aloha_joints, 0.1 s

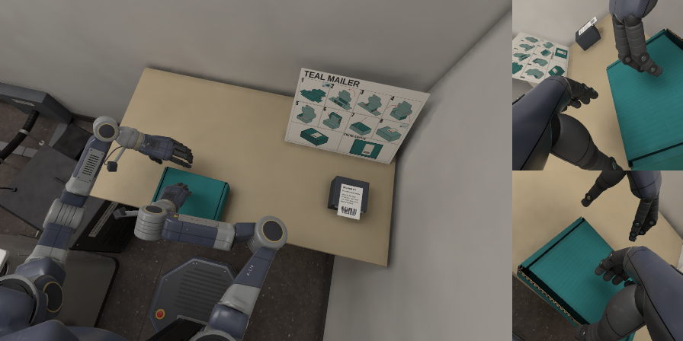R joints 6 69 -77 106 42 -104 77, 400 55 982, -14 -3 -99, 98 17 -14, 73, tips 15 3 125, 21 91 125, 4 91 125, -12 92 122, -27 90 109. L joints 32 55 -46 72 85 -89 -62, 542 111 976, 1 -22 -98, -8 97 -22, 96, tips 15 10 124, 21 -103 125, 4 -104 125, -13 -104 122, -28 -102 104. Torso joints 600. Base. Camera 288 -238 1883, 31 7 -95, 24 -97 0
[0.555, 0.960, -0.807, 1.253, 1.477, -1.559, -1.074, 1.00, 0.015, 0.010, 0.124, 0.021, -0.103, 0.125, 0.004, -0.104, 0.125, -0.013, -0.104, 0.122, -0.028, -0.102, 0.104, 0.104, 1.197, -1.336, 1.857, 0.734, -1.809, 1.339, 0.76, 0.015, 0.003, 0.125, 0.021, 0.091, 0.125, 0.004, 0.091, 0.125, -0.012, 0.092, 0.122, -0.027, 0.090, 0.109, 0.600, 0.000, 0.000, 0.000]

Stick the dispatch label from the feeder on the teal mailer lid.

[0.555, 0.959, -0.808, 1.257, 1.475, -1.558, -1.071, 1.00, 0.015, 0.010, 0.124, 0.021, -0.103, 0.125, 0.004, -0.103, 0.125, -0.013, -0.104, 0.122, -0.028, -0.103, 0.103, 0.107, 1.196, -1.337, 1.862, 0.732, -1.809, 1.341, 0.76, 0.015, 0.002, 0.124, 0.021, 0.091, 0.125, 0.004, 0.091, 0.126, -0.012, 0.092, 0.122, -0.028, 0.093, 0.108, 0.600, -0.036, -0.027, -0.006]
